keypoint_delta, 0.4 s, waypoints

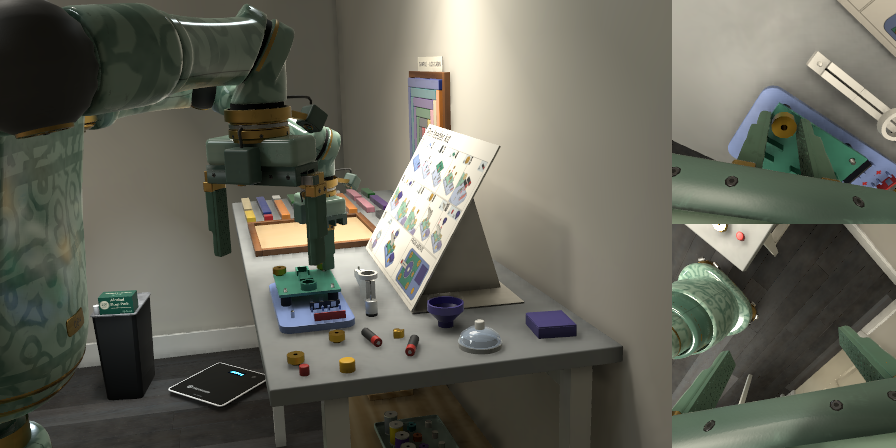R -84 198 763, 0 100 0, 89 0 -46, 110. L -42 357 1271, 0 100 1, 51 0 -86, 29. Base. Camera 414, -1 22 97, 100 5 0

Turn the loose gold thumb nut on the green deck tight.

R500500500 L501500499520501526478501475
